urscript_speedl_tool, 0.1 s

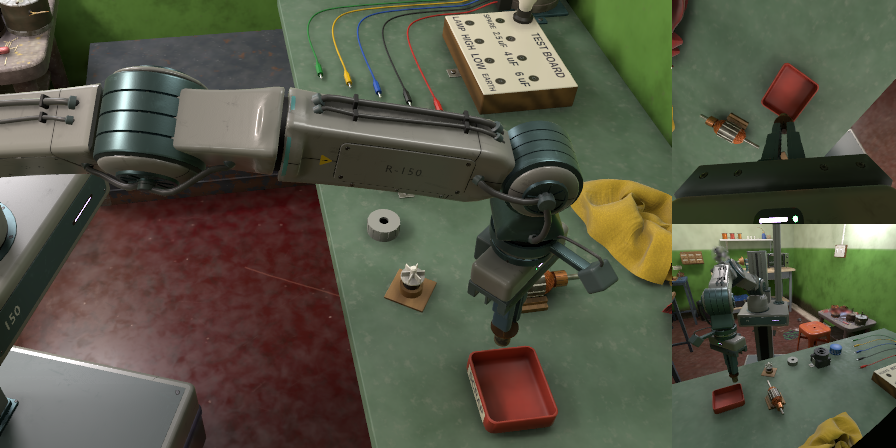R 207 687 511, 6 100 0, -68 4 -73, 8. Camera 809, 1 73 69, 100 -2 0

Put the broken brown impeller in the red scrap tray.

speedl(in_tool([0.040, 0.030, 0.099, 0.00, 0.00, 0.00]), a=5)
rq_move(255)
